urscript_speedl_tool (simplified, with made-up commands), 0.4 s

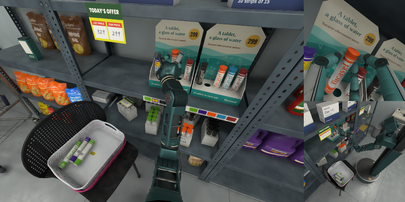R 118 262 586, 41 -21 89, 91 1 -42, 24, tips 0 -34 158, 13 7 152, -11 6 153. Base. Head 9 43. Camera 851, 0 68 74, 100 0 0

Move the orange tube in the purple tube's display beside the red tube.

speedl(in_tool([-0.021, 0.069, 0.007, -0.27, 0.01, 0.00]), a=5)
rq_move(235)
set_thumb([0.000, 0.000, 0.000])
set_index([0.018, 0.011, 0.010])
set_middle([-0.016, 0.008, 0.004])
set_base([0.000, 0.000, 0.000])
set_head([0.00, 0.00])
